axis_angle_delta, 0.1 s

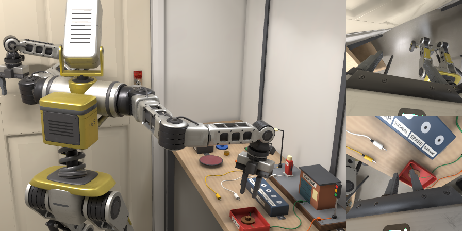R -40 -628 79, -10 13 -99, -18 -98 -11, 30. L 169 384 245, 0 0 -100, 0 -100 0, 110. Base. Camera -1456 -842 846, 89 30 -34, 32 -95 1

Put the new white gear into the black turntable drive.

right position: 5.1 1.6 0.0; rotation: -0.09 -0.18 0.98 3.6
left position: 0.0 0.0 0.0
base: 0.0 0.0 0.0
